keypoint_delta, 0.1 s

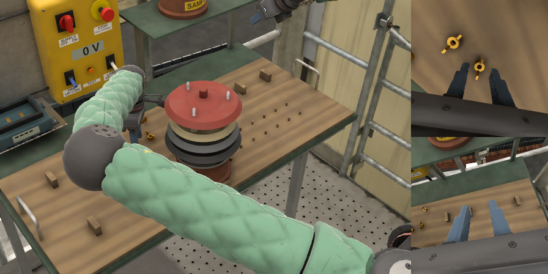R 165 703 1323, -43 71 56, 79 0 61, 31. L -191 992 1115, 0 100 0, -10 0 -99, 34. Base. Camera 1043, 1 66 75, 100 -1 0

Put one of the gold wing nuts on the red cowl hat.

R500500500 L500511500498500500498500500 B500500500
